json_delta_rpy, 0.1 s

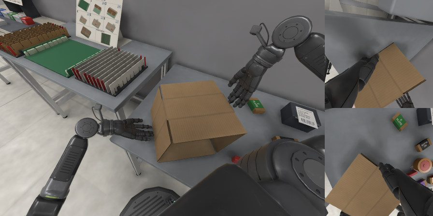R 281 -428 248, 33 74 -59, -22 -54 -81, 24, tips 55 104 74, 27 143 97, 4 142 113, -17 145 97, -40 123 85. L 384 -174 115, -26 -92 30, 7 30 95, 29, tips 56 -104 74, 26 -140 101, 3 -154 98, -17 -142 101, -40 -123 85. Base. Head -32 46. Camera 103 -45 560, 52 -37 -77, -53 -85 5

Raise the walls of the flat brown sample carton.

{"right": {"grip": 0.27, "middle": {"middle_x": 0.0, "middle_y": 0.2, "middle_z": -1.3}}, "left": {"grip": 0.34}}
